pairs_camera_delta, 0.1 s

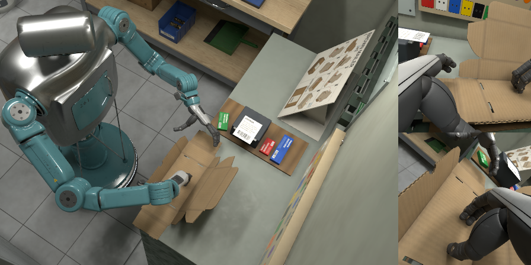R -79 204 1407, -6 48 87, 62 -67 41, 47, tips 15 16 124, 21 78 125, 4 78 125. L -19 30 1479, -33 93 16, -93 -35 13, 96, tips 16 36 106, 21 -129 106, 4 -131 108. Base. Camera 2209, 8 -47 -88

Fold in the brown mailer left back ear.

R: position x=-7 y=+9 z=+12 rotation rx=-1.7 ry=-1.9 rz=+0.4 grip=-15 thumb thumb_x=+0 thumb_y=+0 thumb_z=+0 index index_x=+1 index_y=-9 index_z=+0 middle middle_x=+0 middle_y=+0 middle_z=+0 | L: position x=+3 y=+12 z=+5 rotation rx=-0.9 ry=-2.2 rz=-1.5 thumb thumb_x=+0 thumb_y=+0 thumb_z=+1 middle middle_x=+0 middle_y=+0 middle_z=+0
